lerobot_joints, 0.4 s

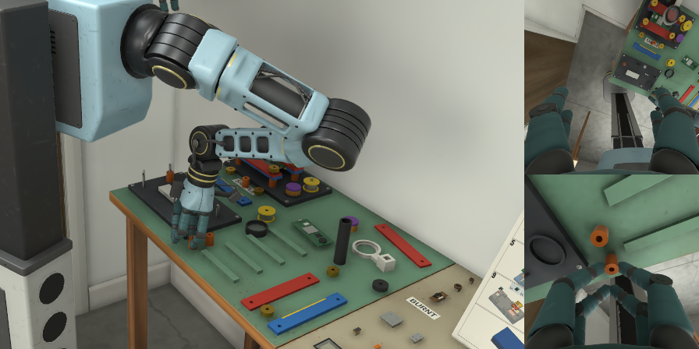R joints 43 65 -98 136 -131 65 31, 194 -163 30, -16 15 -98, -70 -71 0, 12, tips 19 -14 130, 19 14 130, -19 4 130, -19 -8 130. L joints 128 36 -97 104 -57 97 -22, 398 107 439, 0 0 -100, 0 -100 0, 112, tips 19 66 131, 19 -66 131, -19 -66 131, -19 66 131. Torso joints 756. Base. Camera -737 -825 759, 79 42 -45, 50 -86 8
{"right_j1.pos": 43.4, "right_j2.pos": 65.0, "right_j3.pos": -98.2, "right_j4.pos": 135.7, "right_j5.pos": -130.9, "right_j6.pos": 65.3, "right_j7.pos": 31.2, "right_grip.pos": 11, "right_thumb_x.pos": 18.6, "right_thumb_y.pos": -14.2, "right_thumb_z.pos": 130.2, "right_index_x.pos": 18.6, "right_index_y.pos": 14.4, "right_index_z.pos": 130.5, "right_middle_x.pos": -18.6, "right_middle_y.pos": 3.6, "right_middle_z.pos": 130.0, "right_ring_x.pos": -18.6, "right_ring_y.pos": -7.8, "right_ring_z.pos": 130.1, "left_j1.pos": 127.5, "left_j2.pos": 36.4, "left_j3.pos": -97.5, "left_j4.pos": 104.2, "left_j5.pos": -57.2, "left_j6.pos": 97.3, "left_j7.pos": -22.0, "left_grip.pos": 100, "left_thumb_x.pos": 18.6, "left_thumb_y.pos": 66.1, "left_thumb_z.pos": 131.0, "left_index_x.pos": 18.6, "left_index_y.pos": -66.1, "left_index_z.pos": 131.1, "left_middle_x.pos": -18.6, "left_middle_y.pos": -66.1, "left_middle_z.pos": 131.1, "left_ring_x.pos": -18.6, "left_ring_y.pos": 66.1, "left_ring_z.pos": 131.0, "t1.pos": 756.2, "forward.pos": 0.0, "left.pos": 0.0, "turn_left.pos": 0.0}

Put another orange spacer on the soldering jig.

{"right_j1.pos": 48.9, "right_j2.pos": 57.3, "right_j3.pos": -92.4, "right_j4.pos": 138.4, "right_j5.pos": -122.7, "right_j6.pos": 75.1, "right_j7.pos": 36.8, "right_grip.pos": 0, "right_thumb_x.pos": 18.6, "right_thumb_y.pos": -7.5, "right_thumb_z.pos": 127.8, "right_index_x.pos": 18.6, "right_index_y.pos": 2.7, "right_index_z.pos": 126.1, "right_middle_x.pos": -18.6, "right_middle_y.pos": -6.8, "right_middle_z.pos": 124.8, "right_ring_x.pos": -18.6, "right_ring_y.pos": 3.0, "right_ring_z.pos": 125.5, "left_j1.pos": 127.5, "left_j2.pos": 36.4, "left_j3.pos": -97.5, "left_j4.pos": 104.1, "left_j5.pos": -57.2, "left_j6.pos": 97.3, "left_j7.pos": -22.1, "left_grip.pos": 100, "left_thumb_x.pos": 18.6, "left_thumb_y.pos": 66.1, "left_thumb_z.pos": 131.0, "left_index_x.pos": 18.6, "left_index_y.pos": -66.1, "left_index_z.pos": 131.1, "left_middle_x.pos": -18.6, "left_middle_y.pos": -66.1, "left_middle_z.pos": 131.1, "left_ring_x.pos": -18.6, "left_ring_y.pos": 66.1, "left_ring_z.pos": 131.0, "t1.pos": 756.2, "forward.pos": 0.0, "left.pos": 0.0, "turn_left.pos": 0.0}
